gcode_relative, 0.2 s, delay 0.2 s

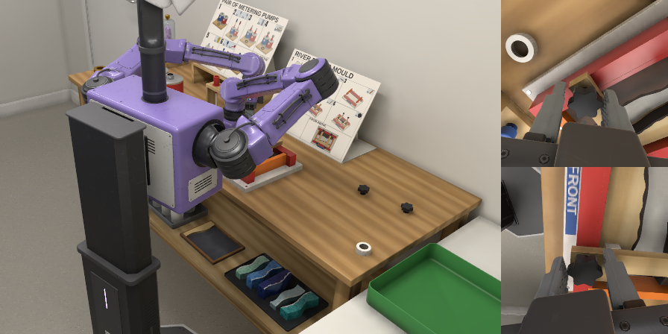R 367 -3 91, 0 0 -100, 100 7 0, 44. L 577 96 90, 0 0 -100, -82 -57 0, 44. Base. Camera -836 -976 958, 69 52 -51, 62 -79 4

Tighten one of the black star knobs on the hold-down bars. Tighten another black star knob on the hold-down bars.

T1 G91 G1 X0.0 Y0.0 Z0.0 A0.0 B0.0 C0.0 S3.7
T2 G91 G1 X-0.8 Y0.0 Z0.8 A0.0 B0.0 C0.0 S3.7
